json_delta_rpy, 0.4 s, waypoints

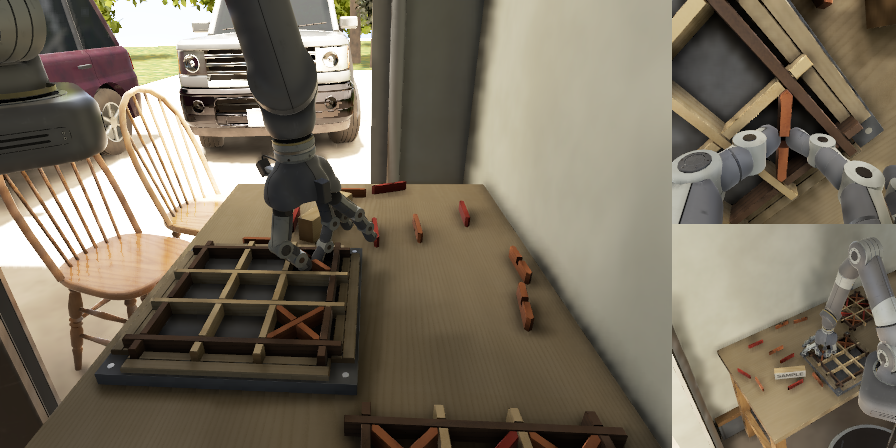R 393 -244 48, 10 2 -99, 99 10 10, 4, tips 0 -15 176, 30 108 169, 0 12 179, -30 108 169. Base. Camera 92 -755 396, 51 74 -44, 82 -58 -3

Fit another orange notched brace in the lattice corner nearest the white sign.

{"arm": {"position": {"x": 0.6, "y": -0.8, "z": -3.2}, "rotation": {"roll": -0.1, "pitch": -0.1, "yaw": 0.0}, "grip": 0.09, "thumb": {"thumb_x": 0.0, "thumb_y": -6.2, "thumb_z": 0.0}, "index": {"index_x": 0.0, "index_y": 0.1, "index_z": -0.1}, "middle": {"middle_x": 0.0, "middle_y": 5.4, "middle_z": 0.2}, "ring": {"ring_x": 0.0, "ring_y": 0.1, "ring_z": -0.1}}}
